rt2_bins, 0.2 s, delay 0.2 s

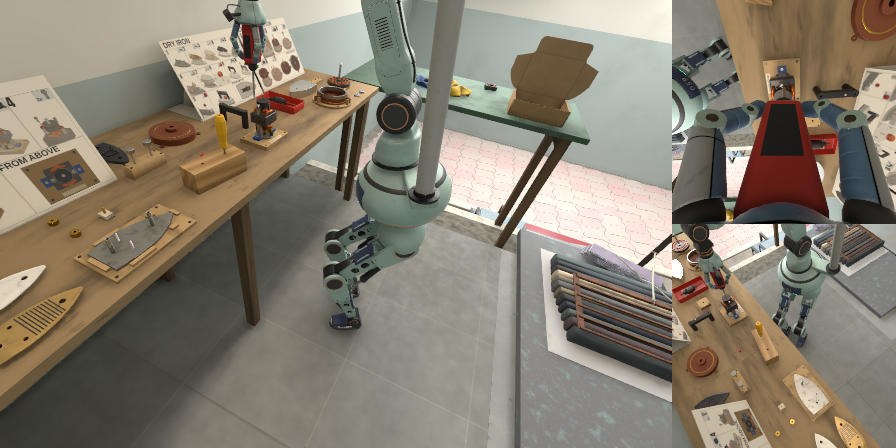R 435 -159 1123, 1 1 -100, 51 -86 -1, 40, tips 0 -30 146, 25 14 146, -22 13 146. Base. Camera 193 950 1412, -7 -75 -66, -99 0 10

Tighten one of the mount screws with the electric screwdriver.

0 128 128 128 128 128 128 210 128 128 128 128 128 128 128 128 128 128 128 128
